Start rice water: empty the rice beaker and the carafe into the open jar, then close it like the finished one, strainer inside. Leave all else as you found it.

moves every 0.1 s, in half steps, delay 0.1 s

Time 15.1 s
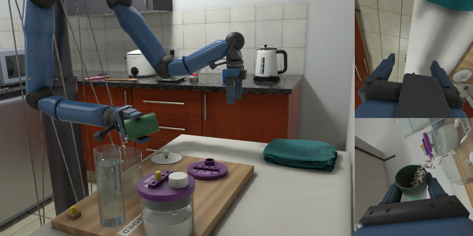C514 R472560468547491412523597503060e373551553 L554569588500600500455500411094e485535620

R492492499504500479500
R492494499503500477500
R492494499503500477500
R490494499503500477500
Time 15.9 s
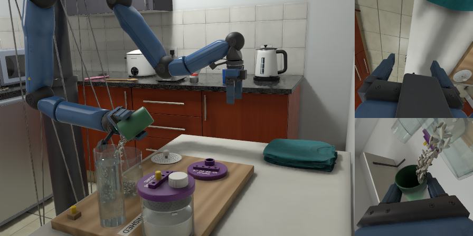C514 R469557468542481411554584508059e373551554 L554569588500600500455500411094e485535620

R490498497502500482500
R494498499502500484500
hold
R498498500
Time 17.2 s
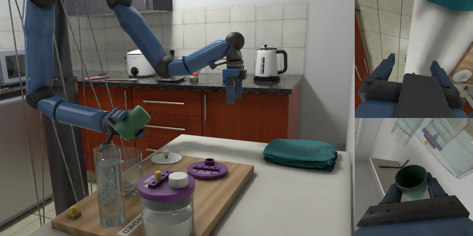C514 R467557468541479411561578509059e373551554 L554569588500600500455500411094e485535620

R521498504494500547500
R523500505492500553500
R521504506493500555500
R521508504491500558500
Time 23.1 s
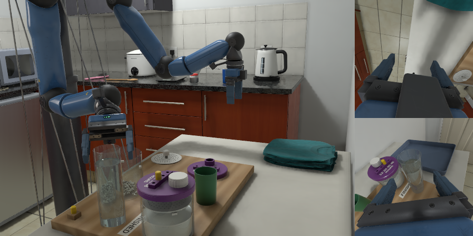C514 R455569440513546412401500485094e389553546 L554569588500600500455500411094e485535620

R501502494
R502506486
R505512473
R508518465
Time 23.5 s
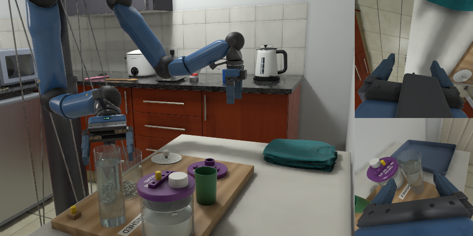C514 R455570439513545412401500485094e390553545 L554569588500600500455500411094e485535620

R507518459
R507520459
R507520459
R506518463500500500492
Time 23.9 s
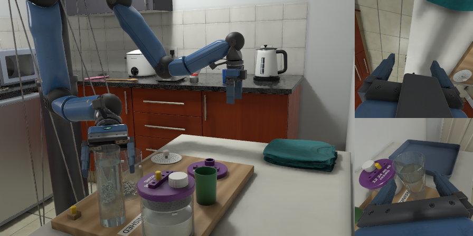C514 R456574430513546412401500485094e394552540 L554569588500600500455500411094e485535620

R503514473
R502508484
hold
hold
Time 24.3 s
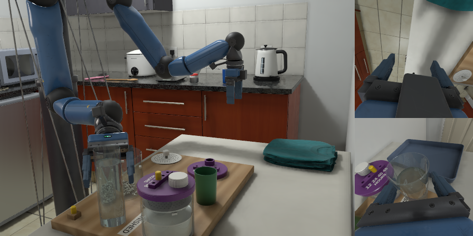C514 R458577424513546412401500485086e398552536 L554569588500600500455500411094e485535620

R500498500500500500460
R500500500500500500460
R500500500500500500460
R500500500500500500490
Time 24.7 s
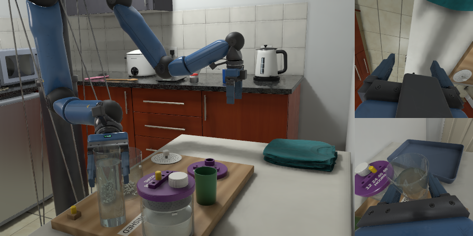C514 R457577424513545412401500485064e398552536 L554569588500600500455500411094e485535620

R500500500500500500490
R500500500500500500490
hold
hold
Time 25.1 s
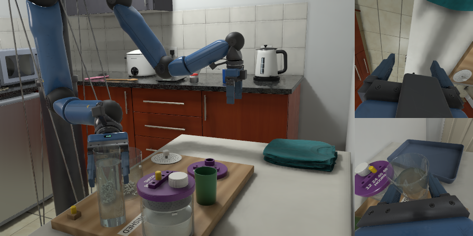C514 R457577424513545412401500486064e398552536 L554569588500600500455500411094e485535620

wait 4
R500492500
R500480502500500498500
R505458505499500494500
R510442513501500490500
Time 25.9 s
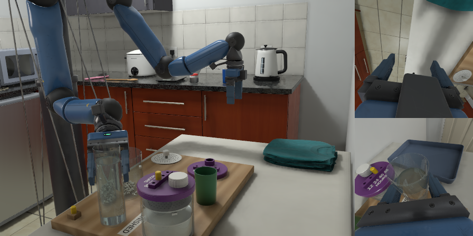C514 R458575424513546412401501486064e397552536 L554569588500600500455500411094e485536620

R520438534502502480500
R531444553503504471500
R538452562502504468500
R542460563502502466500
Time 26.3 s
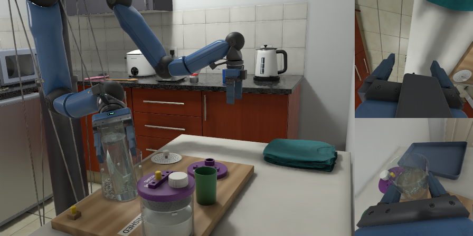C514 R463563432519545413402518488064e396552538 L554569588500600500455500411094e485535620

R544472565504502465500
R547484569504504465500
R547498573502504469500
R547514575501502478500
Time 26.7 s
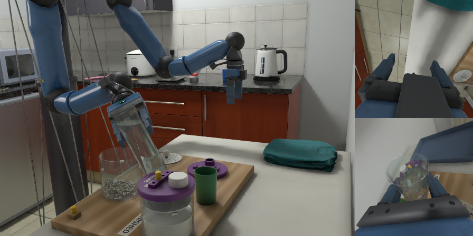C514 R473559447528541413410542491064e393552543 L554569588500600500455500411094e485535620

R545532569500500486500
R538544564501500494500
R531542553
R525534543
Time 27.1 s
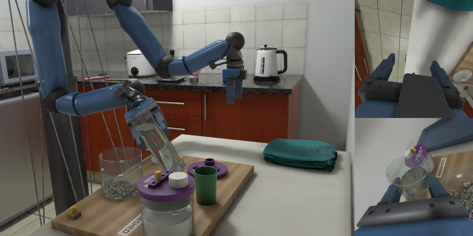C514 R482567461531539413414550492064e391553545 L554569588500600500455500411094e485535620

R518524530
R510514519
hold
R500498504
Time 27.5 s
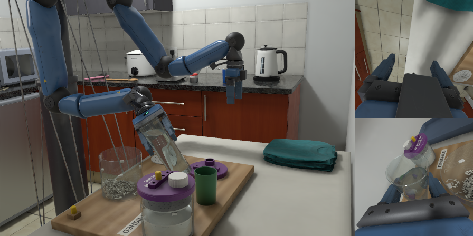C514 R486572467531540413414550492064e392553545 L554569588500600500455500411094e485535620

hold
R498496502500500498500
hold
hold
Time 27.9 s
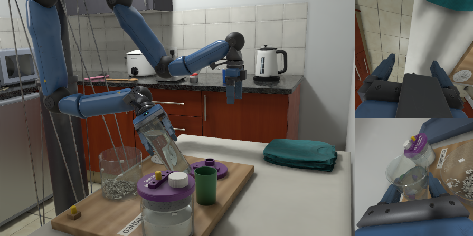C514 R486572467531540414414550492064e392553545 L554569588500600500455500411094e485535620

hold
hold
hold
R498494500501500490500
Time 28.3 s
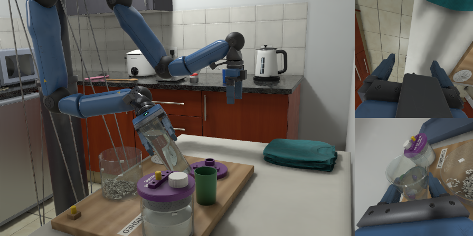C514 R486572467531540414414550492064e392553545 L554569588500600500455500411094e485535620

R496492500502500480500
R494490501503500471500
R492486501502500466500
R492486501502500466500
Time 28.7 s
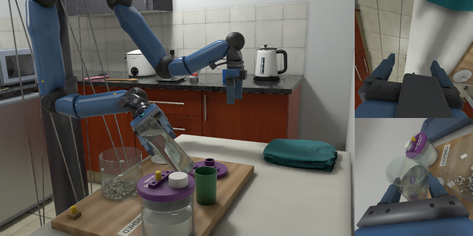C514 R485571467537535414423563493064e389553546 L554569588500600500455500411094e485535620

R494486501502500468500
R496490500503500473500
R496492502502500482500
R498492502502500484500
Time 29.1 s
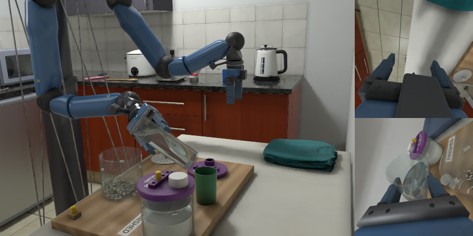C514 R484569467544528415439579494064e385553548 L554569588500600500455500411094e485535620

R498492502502500484500
R498492500500500484500
R498492500500500484500
R498494502502500484500
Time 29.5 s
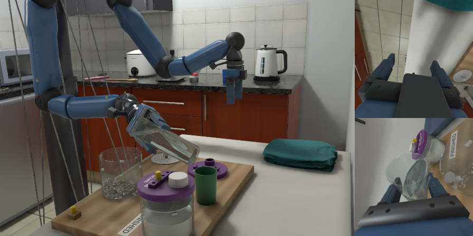C514 R484568467547524415448585495064e383552549 L554569588500600500455500411094e485535620

R500494502502500484500
R500492500502500484500
R498492500502500484500
R496492500500500484500
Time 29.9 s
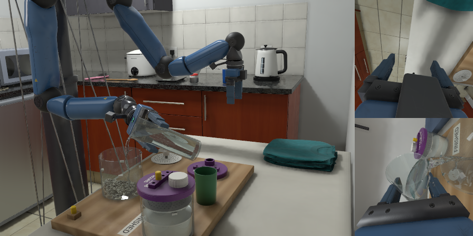C514 R484567467550519415458591496064e382552549 L554569588500600500455500411094e485535620

R498492502500500484500
R498492502502500484500
R498492502502500486500
R498492500500500486500
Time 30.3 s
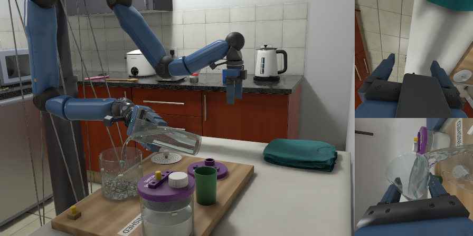C514 R484566467552515416469595497064e381552550 L554569588500600500455500411094e485535620

R498492500500500486500
R498492500500500486500
R498492500502500486500
R498492500502500486500
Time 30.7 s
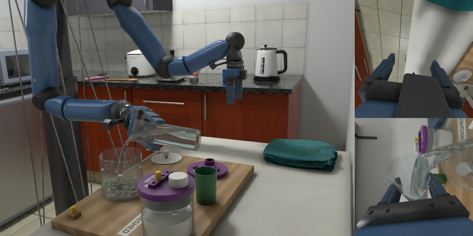C514 R483565467553510416478598498063e380552550 L554569588500600500455500411094e485535620

R498492502500500486500
R496492502501500488500
R496492500501500488500
R496490500500500486500
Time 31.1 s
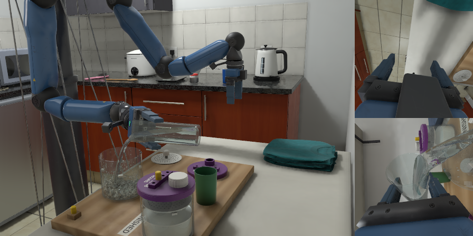C514 R483564467554506416487599499063e380552550 L554569588500600500455500411094e485535620

R496492500502500486500
R496492500502500486500
R496492500501500488500
R498492500501502488500
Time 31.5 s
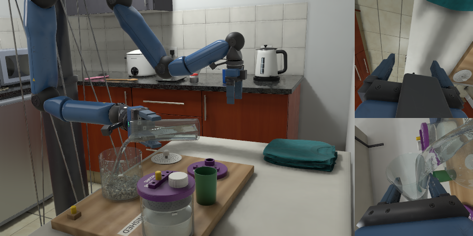C514 R482562467554501416497600500063e379552551 L554569588500600500455500411094e485535620

R498492500501502488500
R496490500501500490500
R496492500501500490500
R496492500501500488500
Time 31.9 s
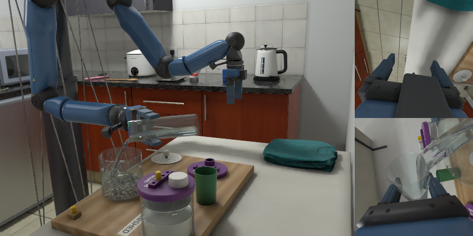C514 R482561467554498416505600500063e379552551 L554569588500600500455500411094e485535620

R496492500501500490500
R496492500501500490500
R496492500501500490500
R496492500501500490500
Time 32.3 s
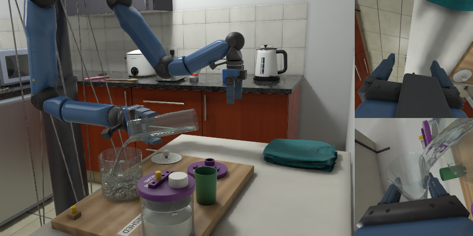C514 R481560467553494416513599501063e379552551 L554569588500600500455500411094e485535620

R496492498501500490500
R496492498501500490500
R496490500501500490500
R496490500501500490500
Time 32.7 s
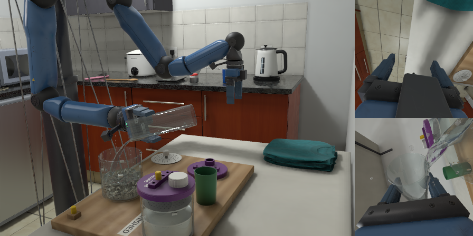C514 R480558466553491416520598502063e379552551 L554569588500600500455500411094e485535620

R498492500501500492500
hold
R500498502500500498500
hold
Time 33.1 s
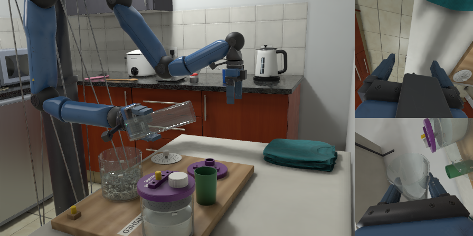C514 R480557466552489415524597502063e379552551 L554569588500600500455500411094e485535620

hold
hold
hold
hold
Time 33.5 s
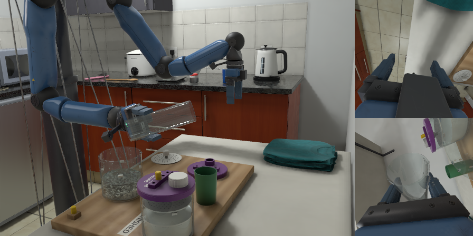C514 R480557467552489415524597502063e378552551 L554569588500600500455500411094e485535620

hold
hold
R498496500
hold
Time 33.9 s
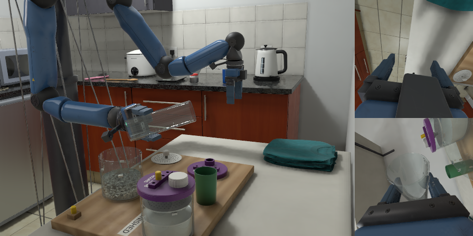C514 R480557467552489415524597502063e379552551 L554569588500600500455500411094e485535620

hold
hold
hold
hold
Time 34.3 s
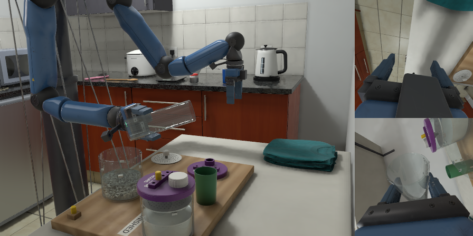C514 R480557467552489415524597502063e378552551 L554569588500600500455500411094e485535620

hold
hold
hold
hold
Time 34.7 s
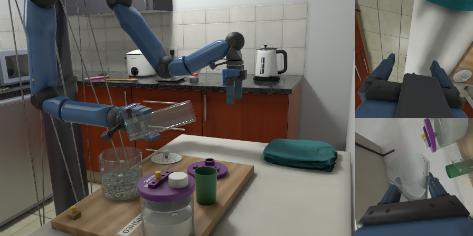C514 R480557467552489415524597502063e378552551 L554569588500600500455500411094e485535620

hold
hold
hold
hold
